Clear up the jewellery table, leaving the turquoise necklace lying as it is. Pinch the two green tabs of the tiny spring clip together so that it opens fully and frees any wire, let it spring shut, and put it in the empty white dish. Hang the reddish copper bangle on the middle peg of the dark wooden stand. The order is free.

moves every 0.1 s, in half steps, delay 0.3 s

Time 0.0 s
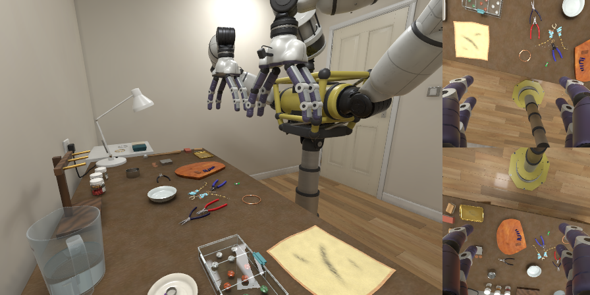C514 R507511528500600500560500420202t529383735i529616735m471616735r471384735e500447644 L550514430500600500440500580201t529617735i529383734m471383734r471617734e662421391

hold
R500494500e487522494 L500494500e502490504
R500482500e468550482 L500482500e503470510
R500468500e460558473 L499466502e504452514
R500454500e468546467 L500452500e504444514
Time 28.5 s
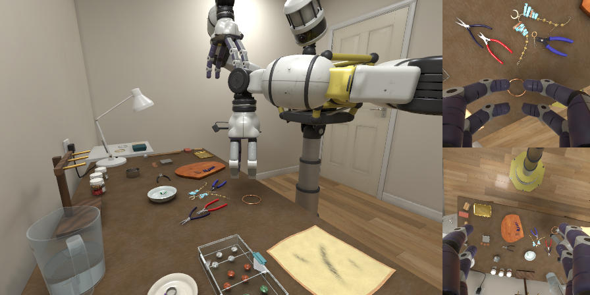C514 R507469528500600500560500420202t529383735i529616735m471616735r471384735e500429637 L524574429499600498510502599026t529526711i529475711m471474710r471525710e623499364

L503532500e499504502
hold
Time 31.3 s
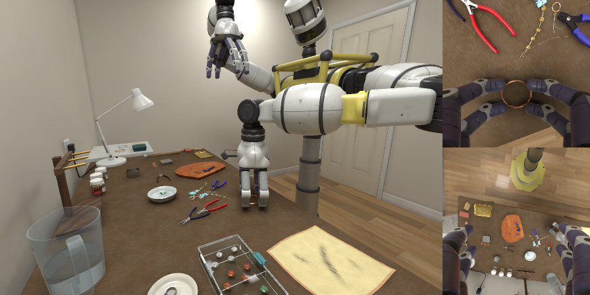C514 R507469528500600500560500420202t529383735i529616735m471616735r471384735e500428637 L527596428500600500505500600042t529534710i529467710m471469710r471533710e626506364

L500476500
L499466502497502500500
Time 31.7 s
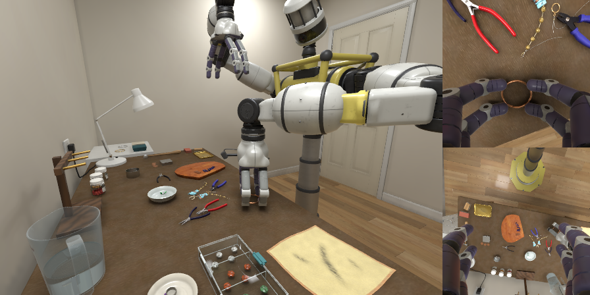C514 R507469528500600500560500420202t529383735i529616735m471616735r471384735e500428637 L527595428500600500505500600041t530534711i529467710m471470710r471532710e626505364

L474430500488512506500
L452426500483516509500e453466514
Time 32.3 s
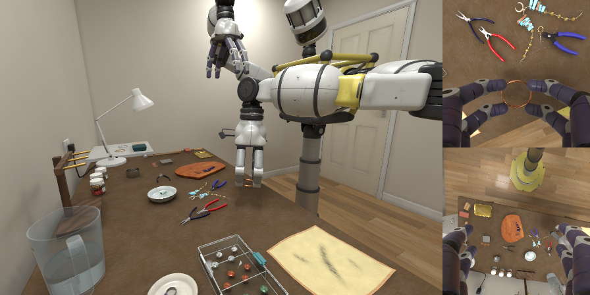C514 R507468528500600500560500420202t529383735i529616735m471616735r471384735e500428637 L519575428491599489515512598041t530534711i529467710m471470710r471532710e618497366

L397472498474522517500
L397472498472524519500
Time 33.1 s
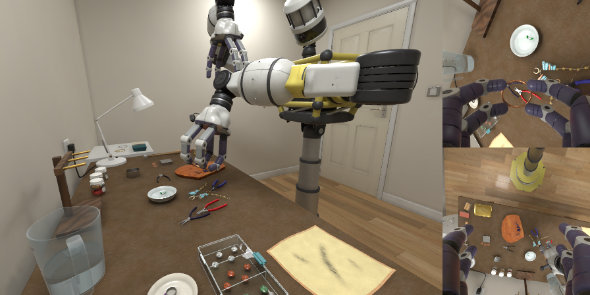C514 R507468528500600500560500420202t529383735i529616735m471616735r471384735e500428637 L476561426465586463539549578041t530534711i529467710m471470710r471532710e594491379

L400474495474524520500e475488519
Re501506498 L400472495475526521500e479496517
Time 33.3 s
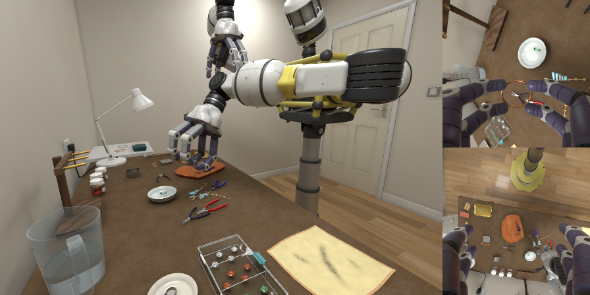C514 R507468528500600500560500420202t529383735i529616735m471616735r471384735e500428637 L461557425455579458543560567041t530534711i529467710m471470710r471532710e587490384

L400476495475526521500
L398474494477526520500
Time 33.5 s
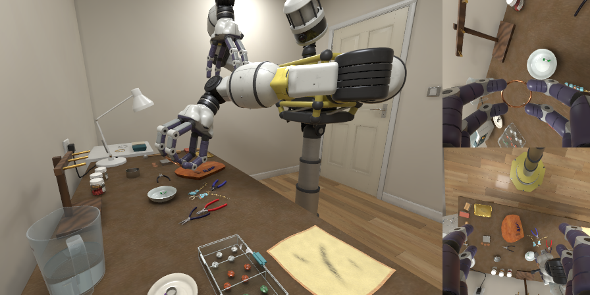C514 R507468528500600500560500420202t529383735i529616735m471616735r471384735e500428637 L450554425446571455544569557041t530534711i529467710m471470710r471532710e583488387

L399478489478524518500
L402482486481522518500
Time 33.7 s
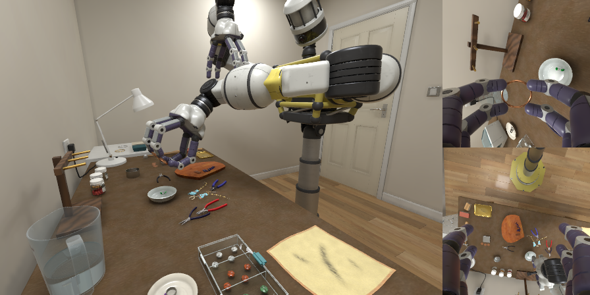C514 R507469528500600500560500420202t529383735i529616735m471616735r471384735e501429636 L441552424440566454545575549041t530534711i529467710m471470710r471532710e582488388

L405490478483518515500
L417496476489514511500
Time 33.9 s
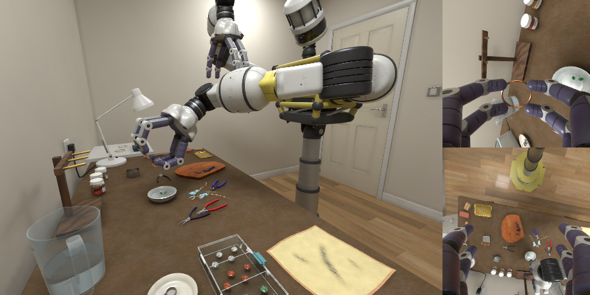C514 R507468528500600500560500420202t529383735i529616735m471616735r471384735e501429636 L426548423431556454544583536041t530534711i529467710m471470710r471532710e577488392

L431498474493510509500
L451502474
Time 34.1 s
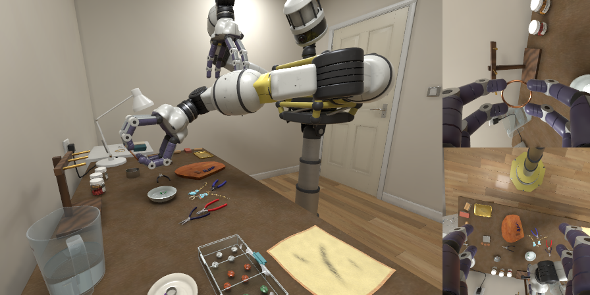C514 R507468528500600500560500420202t529383735i529616735m471616735r471384735e501429637 L415546422426550455542587527041t530534711i529467710m471470710r471532710e574489395

L477504484
Lm500504499
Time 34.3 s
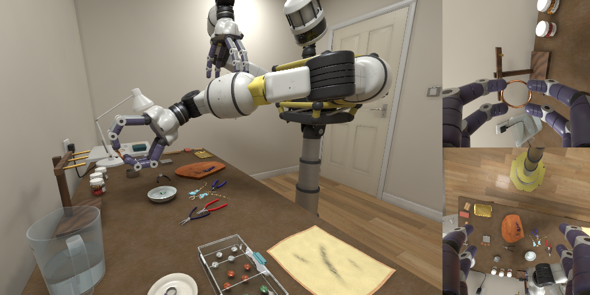C514 R507469528500600500560500420202t529383735i529616735m471616735r471384735e501429636 L405545419423546456540589522041t530534711i529467710m471470710r471532710e571490398

L501502498
hold
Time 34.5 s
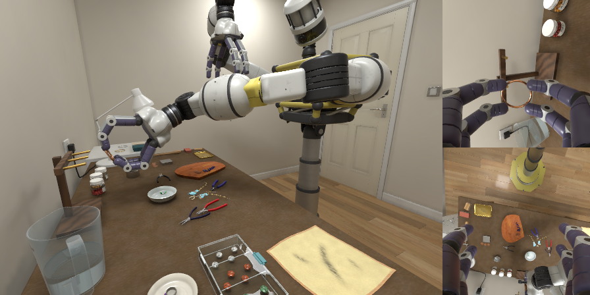C514 R507469528500600500560500420202t529383735i529616735m471616735r471384735e501429637 L401545417422545456540589521041t530534711i529467710m471470710r471532710e570490399

hold
hold
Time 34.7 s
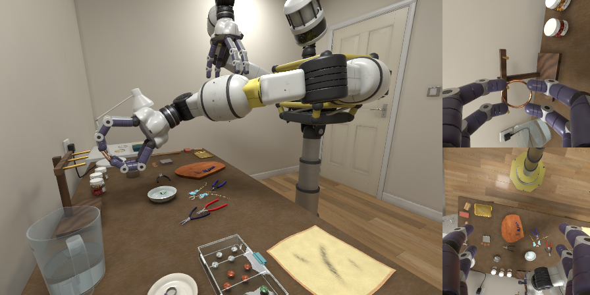C514 R507469528500600500560500420202t529383735i529616735m471616735r471384735e500429637 L401546416422544457539590521041t530534711i529467710m471470710r471532710e570491399

L487500490
L475500480
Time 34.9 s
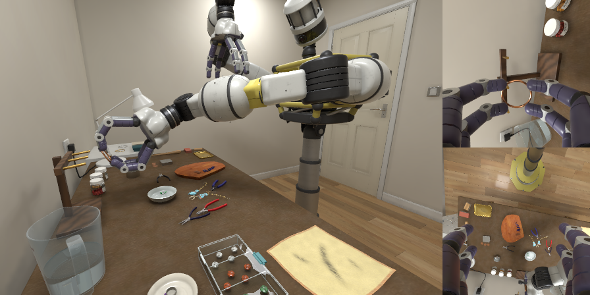C514 R507469528500600500560500420202t529383735i529616735m471616735r471384735e500429637 L401546416421544457539590521041t530534711i529467710m471469710r471532710e571491399

L466500476
L466500476
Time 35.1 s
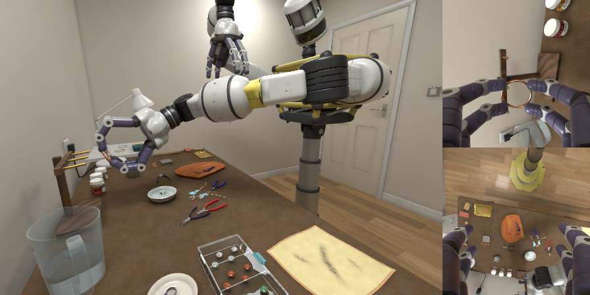C514 R507469528500600500560500420202t529383735i529616735m471616735r471384735e500429637 L401546416421544457539590521041t530534711i529467710m471469710r471532710e571491399

L468500480
L472502483
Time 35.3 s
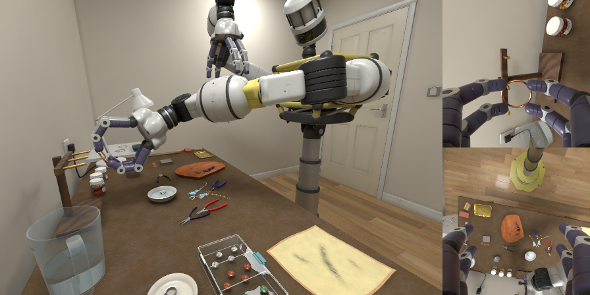C514 R507468528500600500560500420202t529383735i529616735m471616735r471384735e500429637 L398546414421544457539590521041t530534711i529467710m471469711r471532710e569491400

L479508488
L485514493
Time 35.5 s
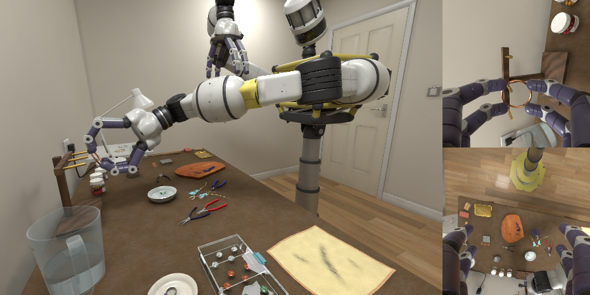C514 R507469528500600500560500420202t529383735i529616735m471616735r471384735e501429637 L394546411421544457539590521041t530534711i529467710m471469711r471532710e568492402

L491516495
L497518498
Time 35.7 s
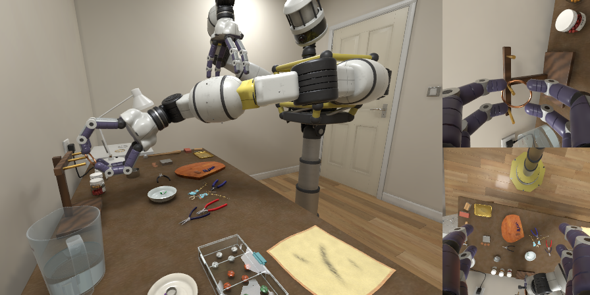C514 R507469528500600500560500420202t529383735i529616735m471616735r471384735e501429637 L390546409421544457539590521041t530534711i529467710m471469711r471532710e565492405

L501516498
L501512498
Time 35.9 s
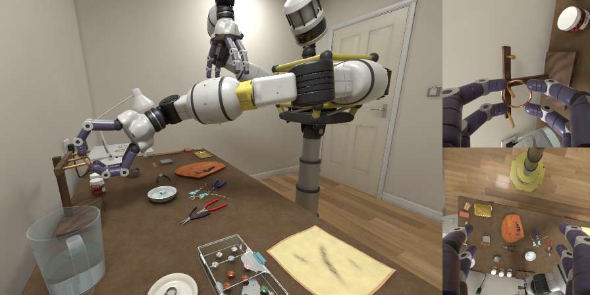C514 R507469528500600500560500420202t529383735i529616735m471616735r471384735e501429637 L388548409421544457539590521041t530534711i529467710m471469711r471532710e565493406

L500506500
L500502500
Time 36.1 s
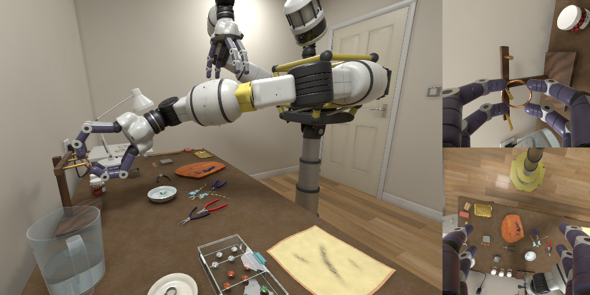C514 R507469528500600500560500420202t529383735i529616735m471616735r471384735e500429637 L388550408421544457539590521041t530534711i529467710m471469711r471532710e565494406

hold
hold
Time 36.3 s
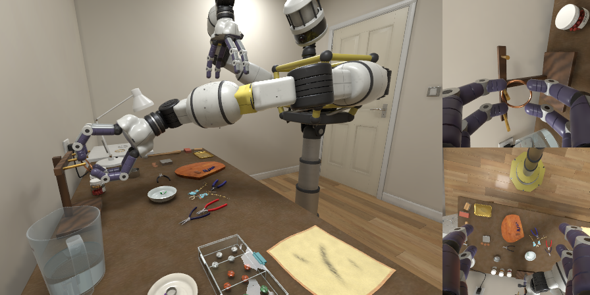C514 R507469528500600500560500420202t529383735i529616735m471616735r471384735e500429637 L388551408421544457539590521041t530534711i529467710m471469711r471532710e565495406

Lt500499499i500502499m500502499r500498499
Lt500501500i500501500m500501500r500499500
